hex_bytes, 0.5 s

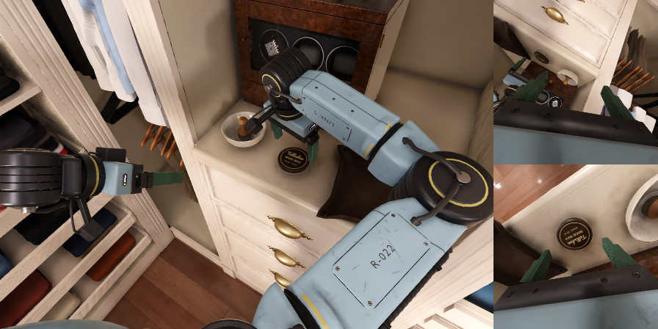R 76 496 465, 14 98 11, -67 1 75, 96. L -208 424 339, 47 70 54, -87 28 41, 102. Camera 569, -6 77 64, 100 7 0

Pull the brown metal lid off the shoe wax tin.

8207FC8B27F980B80C20680080080080080080012A
